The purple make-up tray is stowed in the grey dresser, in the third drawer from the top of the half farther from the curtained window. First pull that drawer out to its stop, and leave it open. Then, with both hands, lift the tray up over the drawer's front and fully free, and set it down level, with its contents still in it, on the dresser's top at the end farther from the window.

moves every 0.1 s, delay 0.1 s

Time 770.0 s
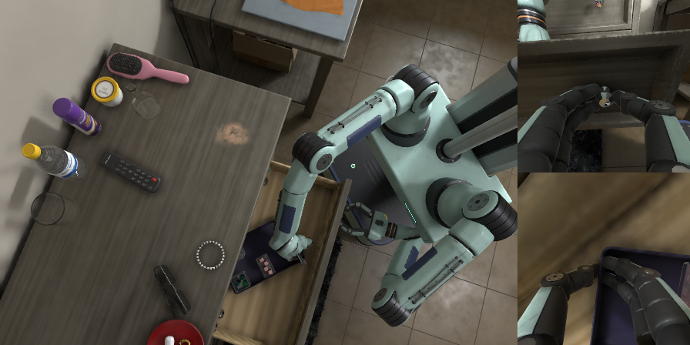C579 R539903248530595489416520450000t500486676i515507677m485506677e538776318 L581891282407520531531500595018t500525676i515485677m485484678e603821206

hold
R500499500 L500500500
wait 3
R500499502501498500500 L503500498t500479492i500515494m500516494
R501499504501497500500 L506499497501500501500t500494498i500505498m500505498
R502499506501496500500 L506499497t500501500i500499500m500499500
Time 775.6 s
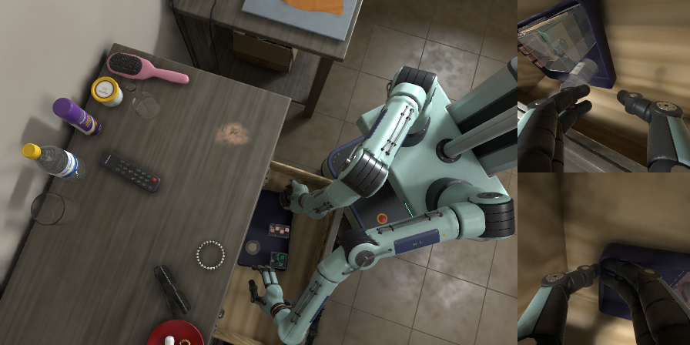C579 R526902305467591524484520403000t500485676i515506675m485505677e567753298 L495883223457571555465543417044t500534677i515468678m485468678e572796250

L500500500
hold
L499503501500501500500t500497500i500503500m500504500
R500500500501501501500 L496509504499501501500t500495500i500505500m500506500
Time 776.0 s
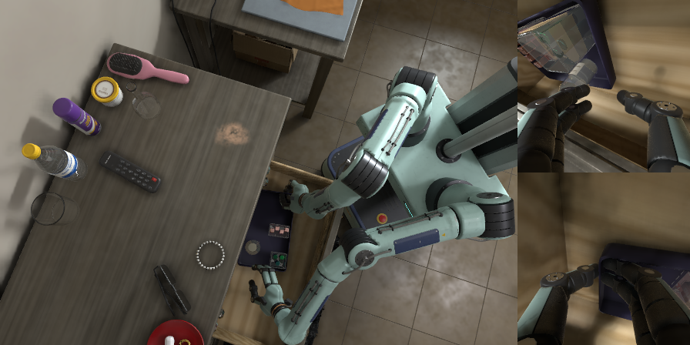C579 R526902305467591524484520403000t500485676i515506675m485505677e567753298 L494883223457571555465543417043t500534677i515468678m485468678e573796250

R500500500501502501500 L492517508t500495500
R500500500501503501500 L489523511t500495500i500505500m500506500
R500500500501503502500i500485495 L490527511500501500500t500495500i500505500m500506500
R500500500500503502500 L492526509t500495500m500506500
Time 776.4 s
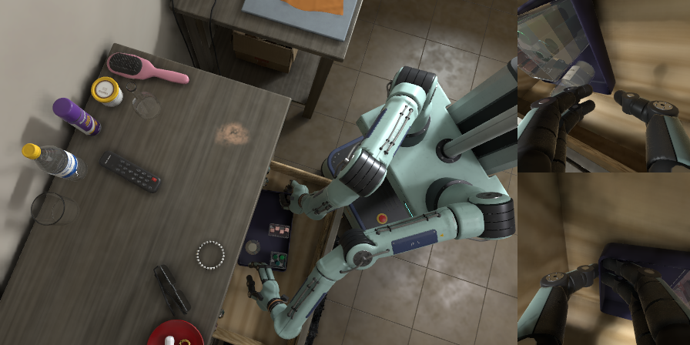C579 R526902305467591526480521404000t500485676i515506675m485506677e566753299 L491892227457572555463542417030t500527677i515474678m485475678e573804249

L493524508t500495500i500505500m500506500
R500500500501502501500 L494520507t500495500i500505500m500506500
L496516505t500495500m500506500
R500500500501501501500 L497512504t500495500i500505500m500506500
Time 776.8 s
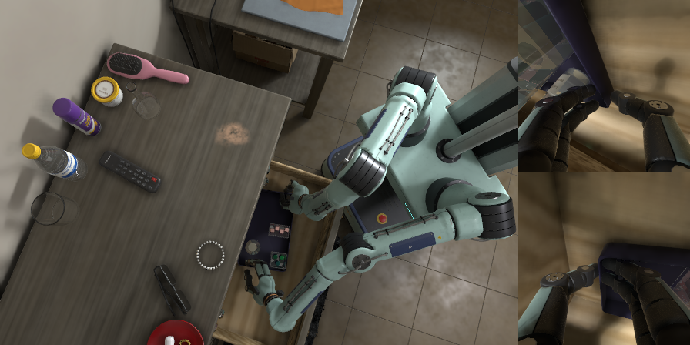C579 R526902305468591527478520405000t500485676i515505676m485506677e566753299 L488901230457572555463542417018t500521677i515479678m485482678e575811247

L498508503t500495500i500505500m500506500
Rt500529483i500487495m500481489 Lt500495500m500506500
L500501500t500495500i500505500m500506500
Lt500495500i500505500m500506499
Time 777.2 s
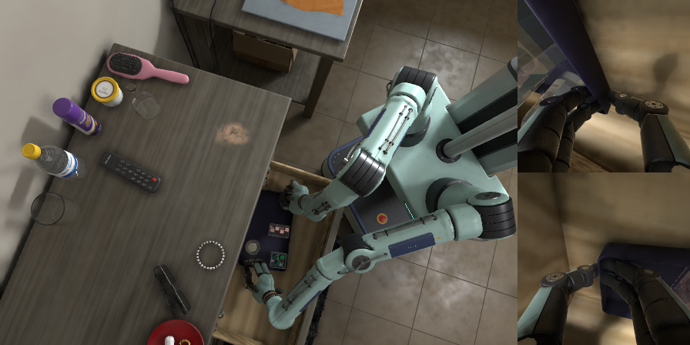C579 R526902305468591527478520405000t500485676i515505675m485506677e566753299 L488903231457572555463542417007t500516677i515484678m485488679e576813247

Lt500501500m500501499
Li500505500m500501499
Lt500501499i500505500
Li500505500
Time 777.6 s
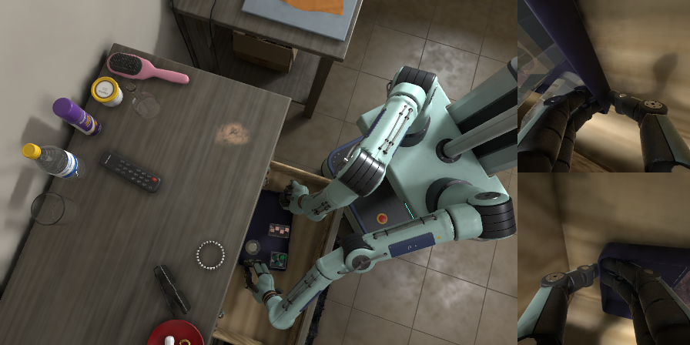C579 R526902305468591527478520405000t500485676i515505675m485506677e566753299 L488903231457572555463542417005t500517677i515490678m485489679e576813247

Lt500495498i500502499m500504498
Lt500484494i500510495m500513495
Lt500474487i500517490m500520490
Ri500488496 Lt500472485i500520489m500523489
Li500520490
L500499500t500474486i500520490
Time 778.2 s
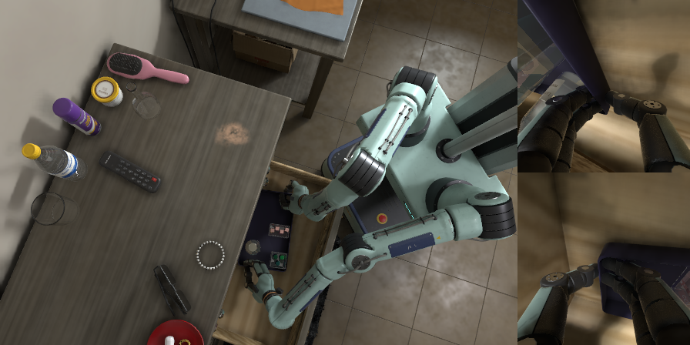C579 R526902305468591527478520405000t500485676i515506676m485506677e566753299 L488904231457572555463541417000t500513675i515491677m485491678e576813247

hold
R500499500500501501500 L500497500500500500500
R500496500500501500500 L500494500499500499500
R501491500499501498500 L501490499498500497500e496495506
R502486499498500497500 L503486499498501495500
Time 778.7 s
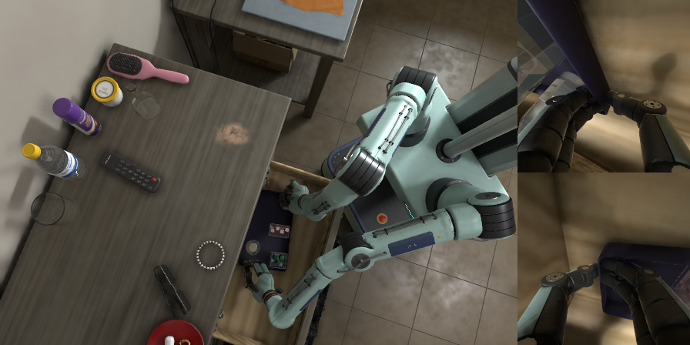C579 R526902304469591527477520405000t500486676i515506676m485506676e564751301 L488902231457573554464541416000t500513675i515491677m485491678e575812249

R506481498498500497500 L506481499499501496500
R514477495499501498500 L512475497
R520472494 L517470496500501498500
R525468493501502500500 L522465495500502498500
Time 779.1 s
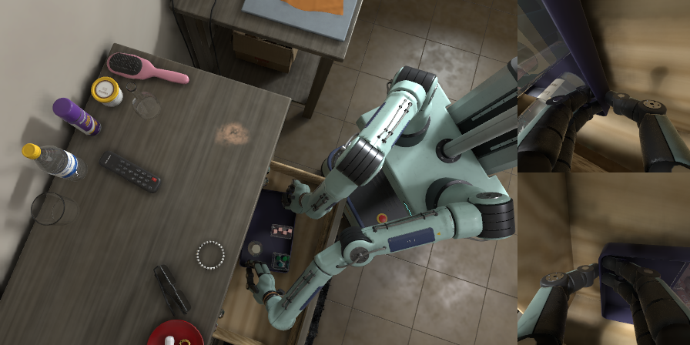C579 R530893303473593524478518404000t500486676i515506676m485506676e565742306 L491895230460575552465540415000t500513675i515492677m485491677e572803254

R527465492501503500500 L523462495500503499500
R527463493501503500500 L522462497500503499500
R526462494500503500500 L519461498501503499500
R524461496 L518460499501503499500e501464502
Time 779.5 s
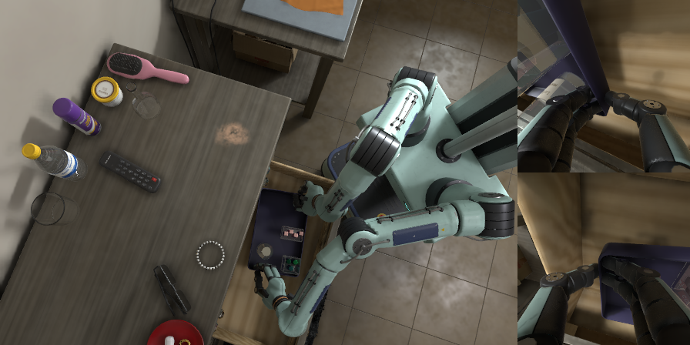C579 R541879300473593525475519405000t500486676i515506676m485506676e572729312 L500880228461576553463539416000t500513675i515492677m485491677e571787259

R522460497501502500500 L518458500t500475487i500521489e504455499
R520459499501502500500 L517457501500502498500e505457500
R517457500 L515456502e508456501
R513456502 L514456502e510457500
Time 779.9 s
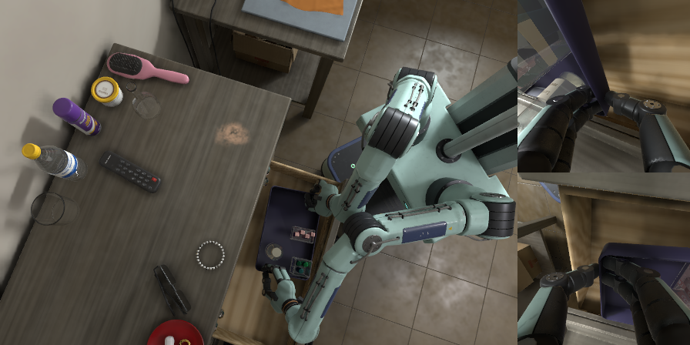C579 R550862299473593525473518405000t500486676i515506676m485506676e579716322 L507863228463576554461540417000t500513675i515492677m485491677e573769261

R510456503501500500500 L512454502501500499500
R507456504 L510454503
R505455504501499500500 L509454503501499498500
R504454505 L508454503
